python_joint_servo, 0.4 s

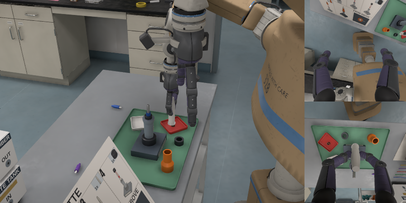R joints 116 30 -114 118 -70 14 107, 347 -221 191, 0 1 -100, 36 93 1, 16, tips 0 -16 145, 0 17 146. L joints 163 -2 -147 79 -59 81 -116, 369 177 481, 0 0 -100, 0 -100 0, 126, tips 0 75 146, 0 -74 147. Torso joints 585. Base. Camera 471 767 848, -5 -85 -53, -100 7 -2
right.servo_j([2.030, 0.524, -1.995, 2.053, -1.215, 0.253, 1.861])
right.gripper.move(0.016)
right.move_thumb(0.000, -0.016, 0.145)
right.move_index(0.000, 0.017, 0.146)
left.servo_j([2.837, -0.040, -2.560, 1.371, -1.029, 1.410, -2.025])
left.gripper.move(0.126)
left.move_thumb(0.000, 0.075, 0.146)
left.move_index(0.000, -0.074, 0.147)
torso.move(0.585)
base.move(0.000, 0.000, 0.000)

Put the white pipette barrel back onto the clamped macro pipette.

right.servo_j([2.243, 0.489, -2.059, 1.879, -1.246, 0.509, 1.699])
right.gripper.move(0.002)
right.move_thumb(0.000, -0.004, 0.140)
right.move_index(0.000, -0.002, 0.138)
left.servo_j([2.835, -0.039, -2.558, 1.371, -1.030, 1.408, -2.024])
